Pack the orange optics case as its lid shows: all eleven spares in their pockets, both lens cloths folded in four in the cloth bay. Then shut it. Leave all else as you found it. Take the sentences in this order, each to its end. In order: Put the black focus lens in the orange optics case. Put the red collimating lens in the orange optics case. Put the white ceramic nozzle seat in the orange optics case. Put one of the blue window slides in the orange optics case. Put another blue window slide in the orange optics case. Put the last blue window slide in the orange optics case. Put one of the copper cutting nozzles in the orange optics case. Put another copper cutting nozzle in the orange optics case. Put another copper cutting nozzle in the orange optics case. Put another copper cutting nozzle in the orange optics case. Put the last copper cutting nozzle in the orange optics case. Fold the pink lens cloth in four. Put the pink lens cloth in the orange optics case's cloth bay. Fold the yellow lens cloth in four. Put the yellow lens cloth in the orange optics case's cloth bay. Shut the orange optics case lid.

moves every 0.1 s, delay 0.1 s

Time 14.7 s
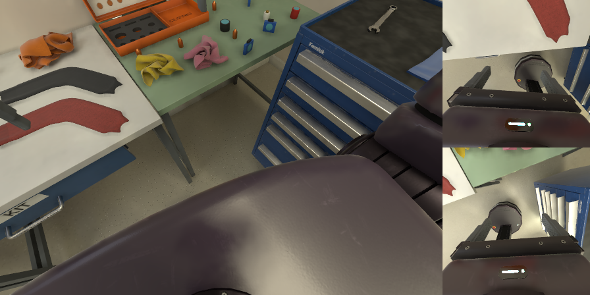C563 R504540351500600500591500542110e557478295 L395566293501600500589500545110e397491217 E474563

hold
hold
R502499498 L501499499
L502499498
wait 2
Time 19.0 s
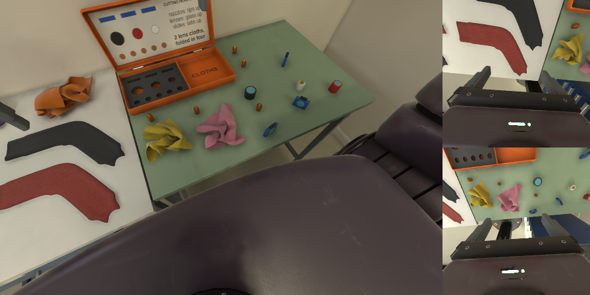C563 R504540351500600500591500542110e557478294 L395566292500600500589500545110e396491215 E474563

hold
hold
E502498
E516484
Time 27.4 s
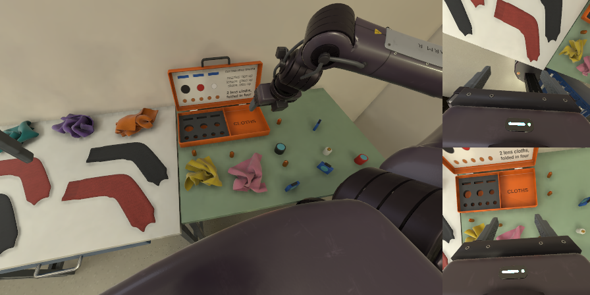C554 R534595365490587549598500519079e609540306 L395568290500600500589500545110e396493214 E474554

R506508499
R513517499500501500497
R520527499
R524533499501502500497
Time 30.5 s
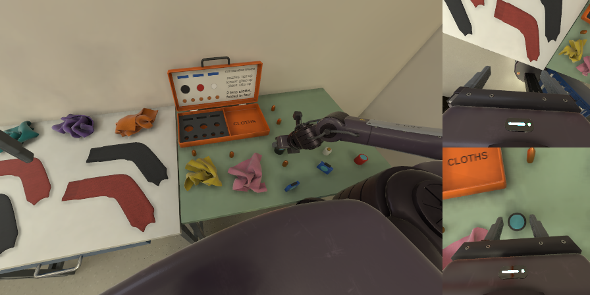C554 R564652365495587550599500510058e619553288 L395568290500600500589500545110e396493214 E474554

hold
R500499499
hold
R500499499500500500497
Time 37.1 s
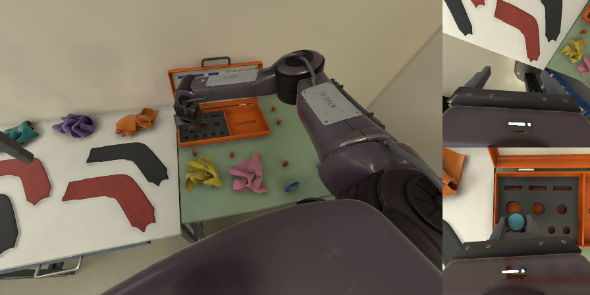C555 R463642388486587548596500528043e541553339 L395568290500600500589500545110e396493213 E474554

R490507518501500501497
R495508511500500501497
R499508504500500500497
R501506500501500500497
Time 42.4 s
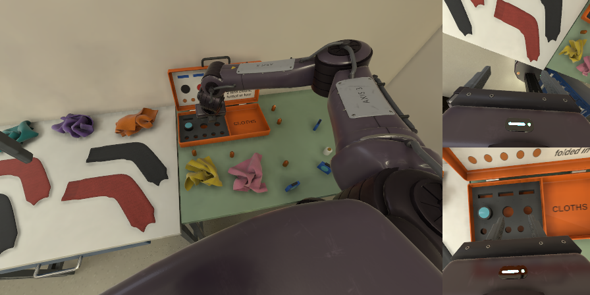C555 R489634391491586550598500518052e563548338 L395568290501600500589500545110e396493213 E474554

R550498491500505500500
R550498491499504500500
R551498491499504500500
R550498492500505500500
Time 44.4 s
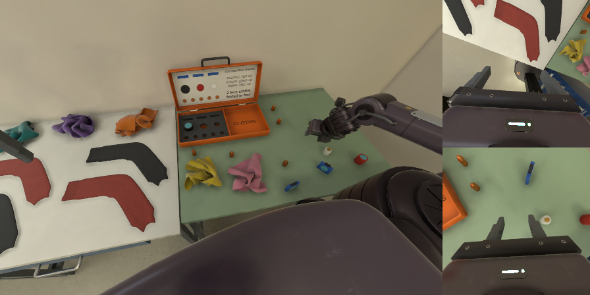C554 R598637367514587548596500472052e622554270 L395568290500600500589500545110e396493214 E474554

R547506483500509500500
R548506482500508499500
R547505483501508499500
R547505483501509500500e498503484
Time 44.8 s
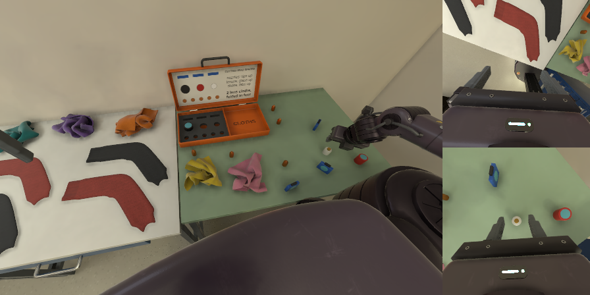C554 R620640360520587545591500459052e622554259 L395568290500600500589500545110e396493214 E474554

R547506483500509500500
R546506484500508500500
R537504486500507500500
R526502490500505499500
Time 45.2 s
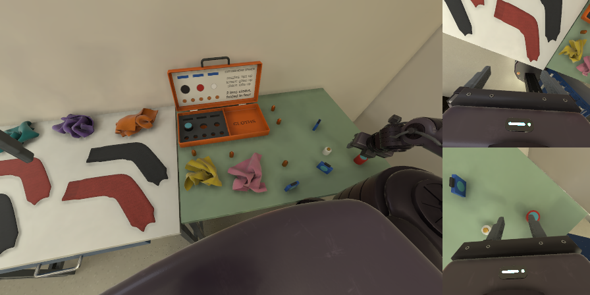C554 R641643354526587543585500448052e621554254 L395568290500600500589500545110e396493215 E474554

R513500494e500502497
R504499497
hold
hold
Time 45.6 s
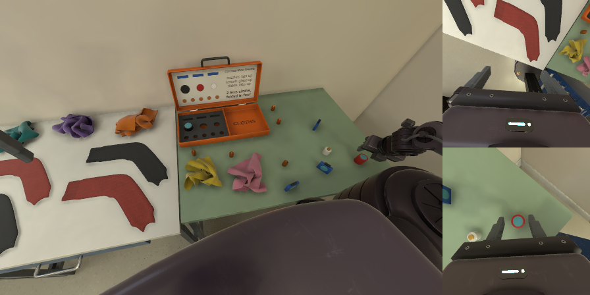C554 R648643351528587541583500444052e621554253 L395568290500600500589500545110e396493214 E474554

hold
hold
R498499499
hold
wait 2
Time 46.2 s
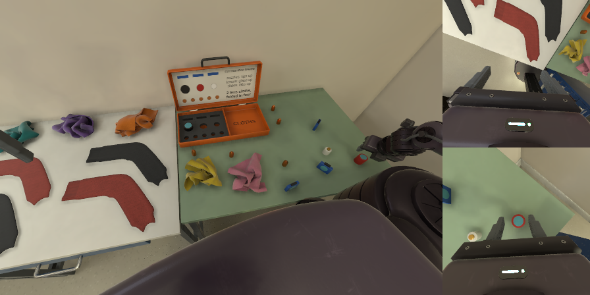C554 R648643351528587541583500444052e621554253 L395568290500600500589500545110e396493214 E474554

R500506498
R500512498500500500497
R500514499
R500514499
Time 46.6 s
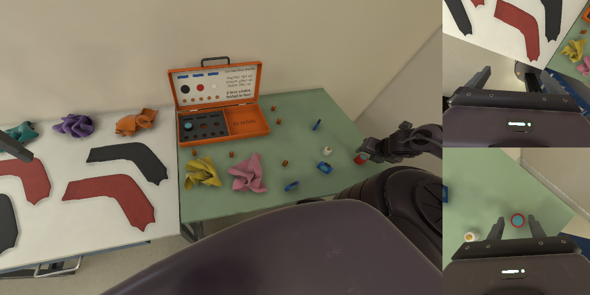C554 R648646351528587541583500444052e621555254 L395568290500600500589500545110e396493215 E474554

R501513499
R500512499e500506504
R500507499
hold
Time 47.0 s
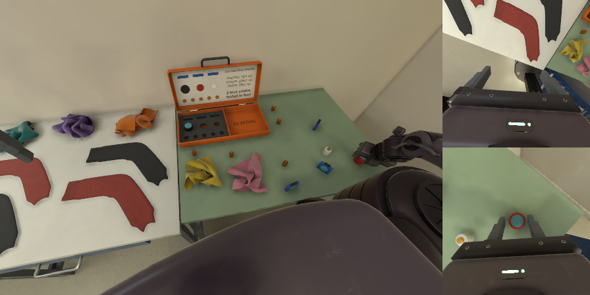C554 R648653351528587541583500444049e621556256 L395568290500600500589500545110e396493214 E474554

hold
R499499498500500500497
R499499498500500500497
hold
R500499499501500500497
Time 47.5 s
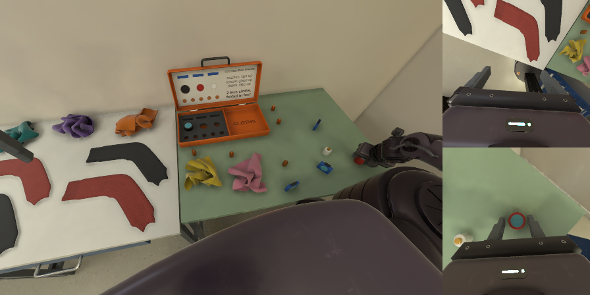C554 R648654351528587541583500444047e621557256 L395568290500600500589500545110e396493214 E474554

hold
R499499499500500500497
hold
R500499499500500500497
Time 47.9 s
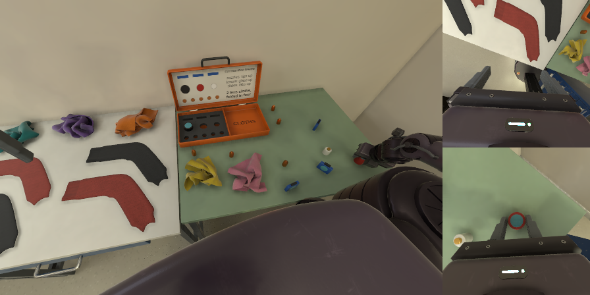C554 R648654351528587542583500444041e621557256 L395568290500600500589500545110e396493214 E474554

R500499499
R500499499500500500497
hold
R499499499500500500497
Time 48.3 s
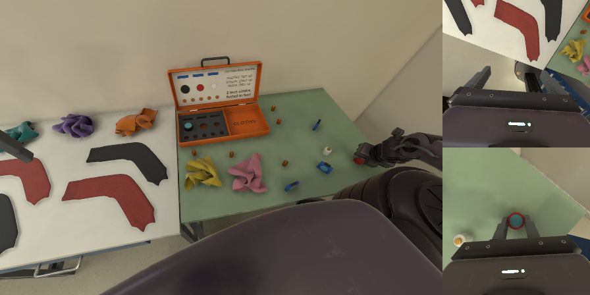C554 R648654351528587541583500444035e621557256 L395568290500600500589500545110e396493214 E474554

hold
R499499499500500500497
R500499499500500500497
R500499499500500500497
R500499499500500500497
R500499499500500500497
R500499499501500500497
R500499499501500500497
R499498498500500500497
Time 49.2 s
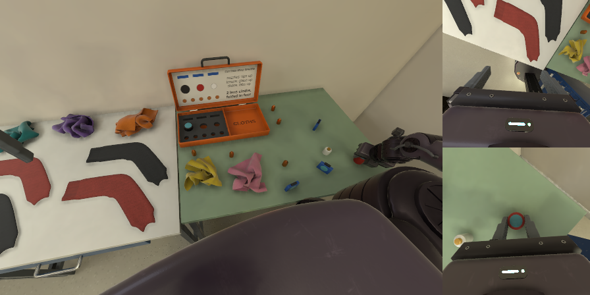C554 R648654351528586542583500444035e621557256 L395568290500600500589500545110e396493214 E474554

R499499499500500500497
R499497499500500500497
R499490499
R498482499
R497472500500499500500e499496493
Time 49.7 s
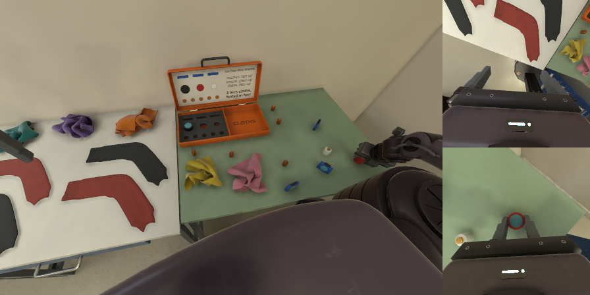C554 R648652351528587542583500444035e621556255 L395568290500600500589500545110e396493214 E474554

R494464501500498500500e499495490
R485464503500496500500
R475470506500495500500
R464481511500493500500
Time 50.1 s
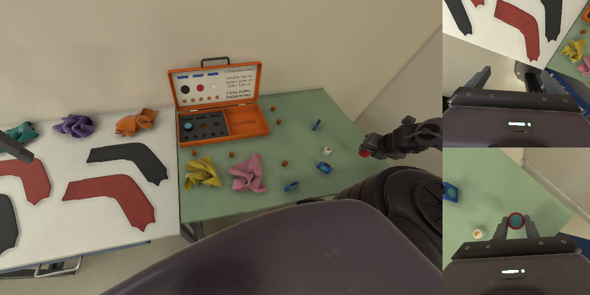C554 R644639352526587542585500447035e621553252 L395568290500600500589500545110e395494214 E474554

R455492514500492500500e502500510
R451497514500492500500e503503512
R451498513500492500497e502503516
R451498513500492500497e502502520
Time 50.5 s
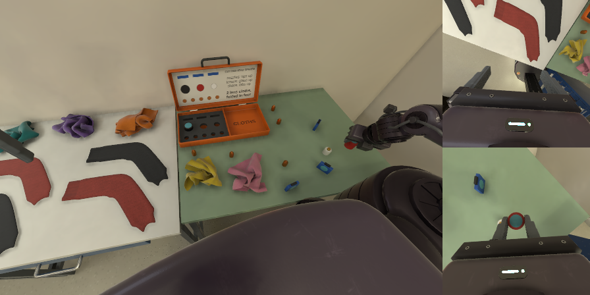C554 R623633358521587545591500459035e622553256 L395568290500600500589500545110e396493214 E474554

R451498514501492500497
R451498514501492500497
R451499513500492500497
R452498513500492500497
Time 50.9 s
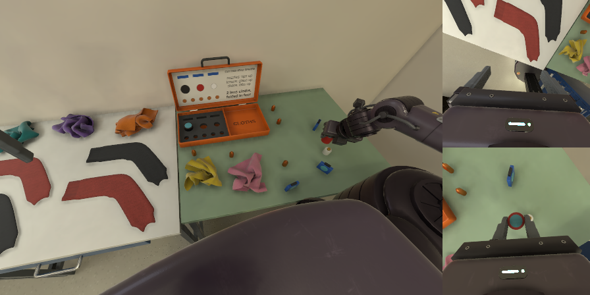C554 R604633364516586548595500468035e622553264 L395568290500600500589500545110e396493214 E474554

R452498513500492501497e496502533
R451498513500492501497
R451498513500492500497
R451498513500492500497
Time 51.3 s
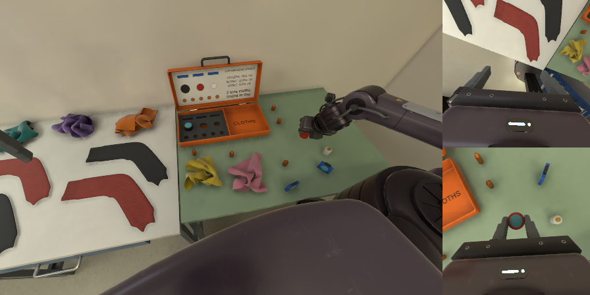C554 R583633370509587549598500480035e621552279 L395567290500600500589500545110e396493214 E474554

R451498513500492500500
R451498513500492500497
R451499512500492500497
R451500511501493500497e476495541
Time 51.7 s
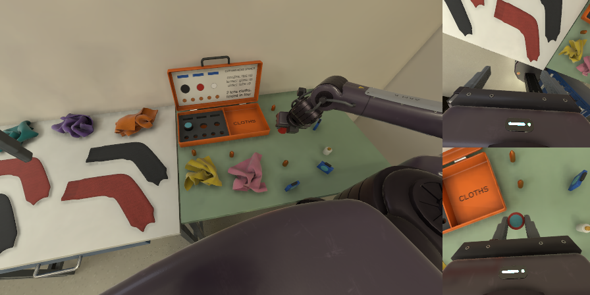C554 R562632377504587550600500492035e615551297 L395567290500600500589500545110e396493214 E474554

R452501511501494500497e473494540
R452501512500494500497e469494540
R452502512500495500497e466498537
R452501512501495500497e464498533
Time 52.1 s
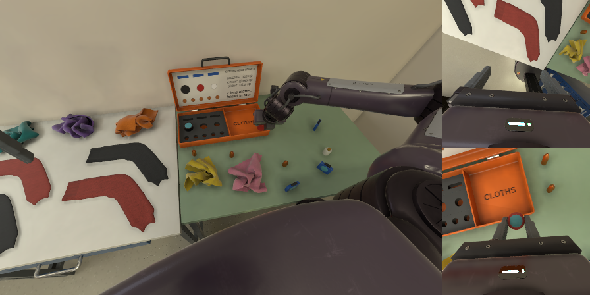C554 R540634382499587550600500502035e604549314 L395568290500600500589500545110e396493214 E474554

R452503510500495500497
R451502510500495501497
R451503510500495501497
R452503511501495500497
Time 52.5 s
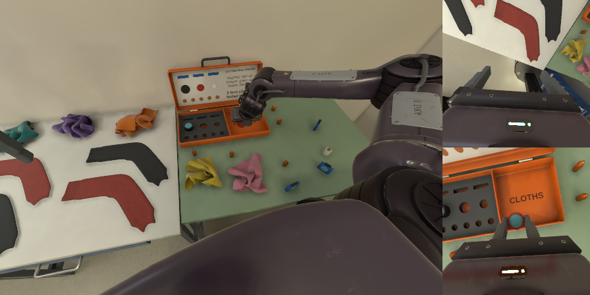C555 R516636389494587549599500511035e584549330 L395568290500600500589500545110e396493213 E474554

R452502511501495500500
R452503511500495500500
R452502511500495500500
R452503511500495500497
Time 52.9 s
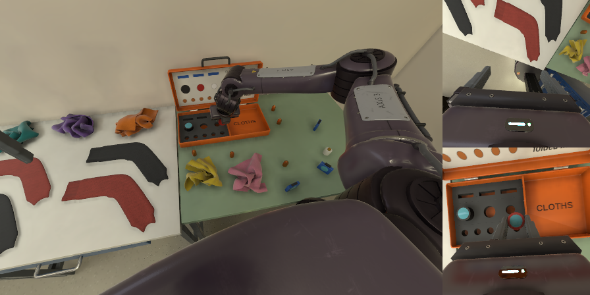C555 R497638393491587549598500517035e570551336 L395568290500600500589500545110e396493213 E474554

R455504510501496500497e454504507
R469508507501497501497
R484512503500498501497
R496515500
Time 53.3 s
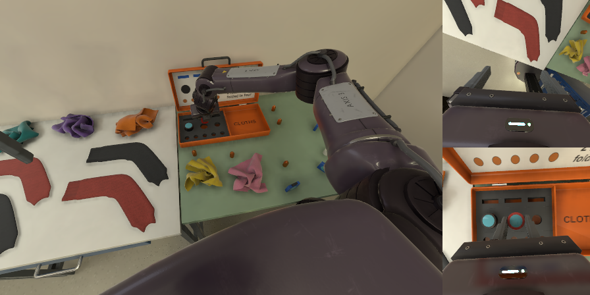C555 R479641398488587549597500523035e553553339 L395568290500600500589500545110e397493213 E474554

R500514500
R502511499
R501507499
R501503499
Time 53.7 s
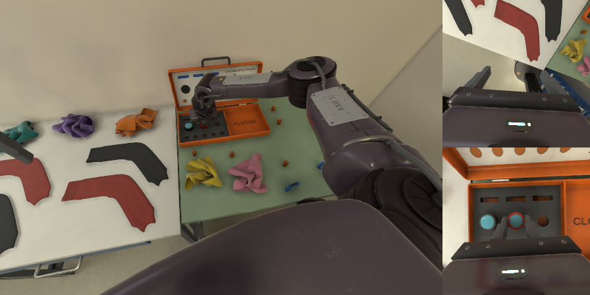C555 R477647398488587548597500524035e549556339 L395568290500600500589500545110e396493213 E474554

hold
hold
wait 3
R502499499
hold
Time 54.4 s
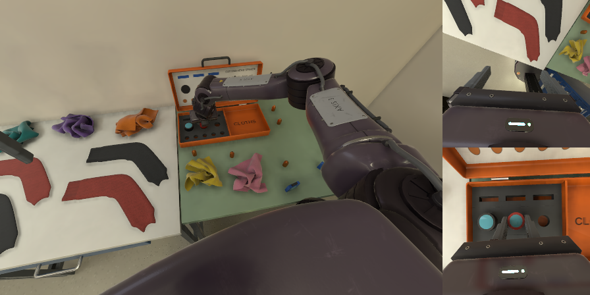C555 R477648398488587548597500524035e550557339 L395568290500600500589500545110e396493213 E474554

hold
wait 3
R501500499
R502501499
R502502499
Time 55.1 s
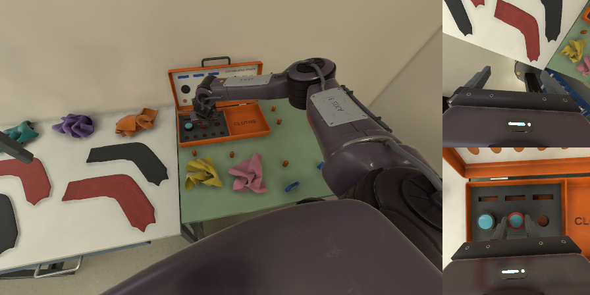C555 R477648398488587548597500524035e550557339 L395568290500600500589500545110e396493213 E474554

R501503499
R500504499
R501505499
R501504499
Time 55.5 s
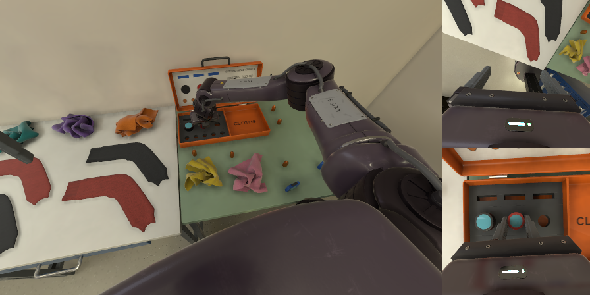C555 R478650398488587548597500524035e550558339 L395568290500600500589500545110e396493213 E474554

R501503499
R501503499
R501502499
hold
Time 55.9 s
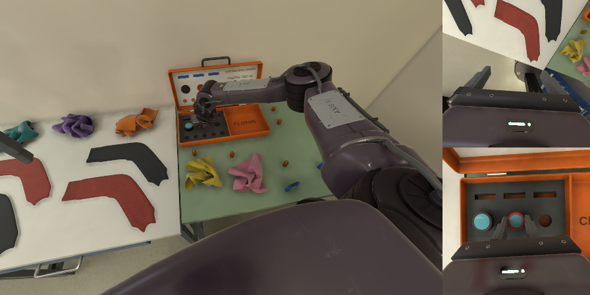C555 R478652398488587548597500524035e549559339 L395568290500600500589500545110e396493213 E474554

hold
R501500499500500500510
R501500499500500500509
hold
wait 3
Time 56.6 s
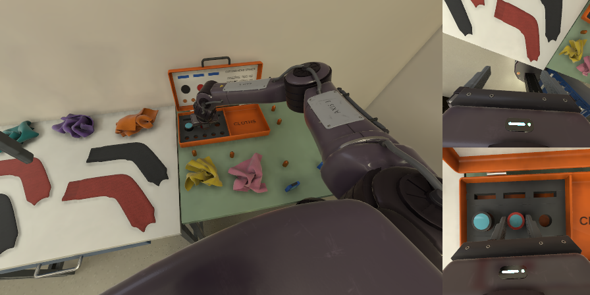C555 R478653398488587548597500524045e549559339 L395568290500600500589500545110e396493213 E474554

hold
hold
R501490499
R501481499
R501472499
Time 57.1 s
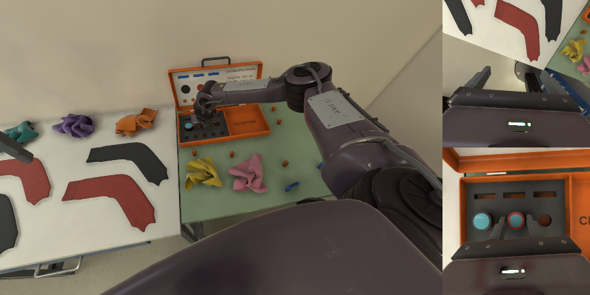C555 R478651398488587548597500524044e550558339 L395568290500600500589500545110e396493213 E474554

R505466498
R517468496500502500500
R530475493500503500500
R540485491500505500500e531488495
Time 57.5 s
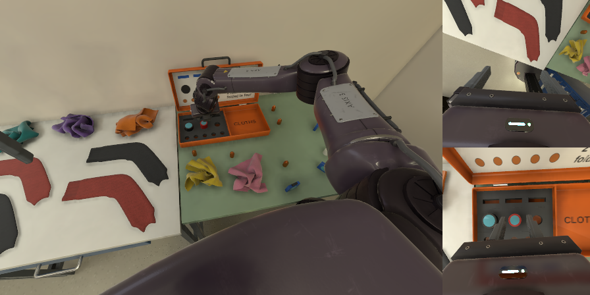C555 R481638398488587549597500523044e556552339 L395568290501600500589500545110e397493213 E474554

R546494489500505500500e535492493
R548498488500505500500
R549499489500506499500
R548498489500506499500
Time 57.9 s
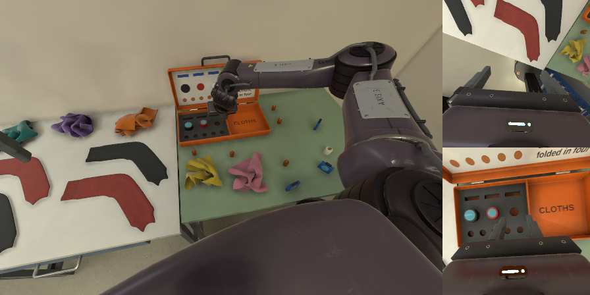C555 R502633393492586550599501515044e576547334 L395567290500600500589500545110e397493213 E474554

R548499488500505500500
R548498488500505500500
R548498488500506500500
R548498489500506500500
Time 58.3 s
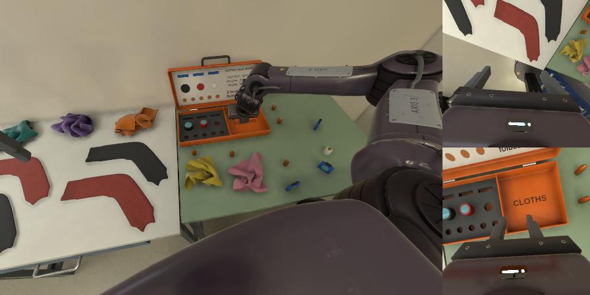C555 R521633388496586550600500507044e590548326 L395567290501600500589500545110e397493213 E474554

R547498489500505500500e531499473
R547499488500505500500
R548501487499506500500
R547502487499506499500
